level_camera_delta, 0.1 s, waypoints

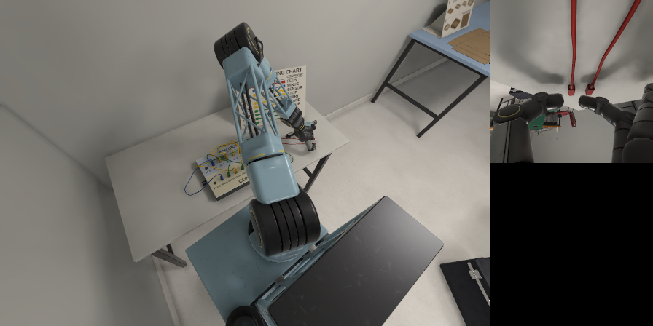R 393 946 737, 62 79 4, 4 -9 100, 24, tips 0 -25 158, 30 125 157, 0 22 160, -30 124 157. Base. Head -37 58. Camera 972, 0 85 53, 100 0 0

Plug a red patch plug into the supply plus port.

R504506498500500490499t500500500i500500500m500500501r500500500 B500500500 E504500
